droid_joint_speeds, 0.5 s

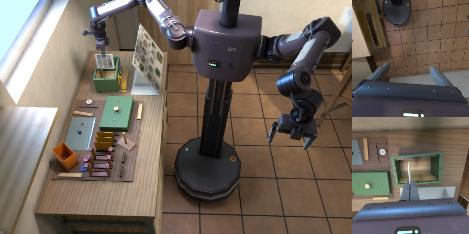R joints 69 139 -106 75 -61 22 -74, -79 -724 1125, 1 -5 -100, -97 -26 0, 2. L joints 145 23 -146 73 -84 54 117, 543 285 1406, 0 0 -100, 0 100 0, 110. Torso joints 939. Base. Camera 1205 45 2266, -61 -15 -77, -24 97 -1

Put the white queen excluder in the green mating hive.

[0.00, -0.06, -0.18, -0.34, 0.10, 0.21, -0.22, 1.00, 0.00, 0.00, 0.00, 0.00, 0.00, 0.00, 0.00, 0.00, 0.000, 0.000, 0.000, 0.000]
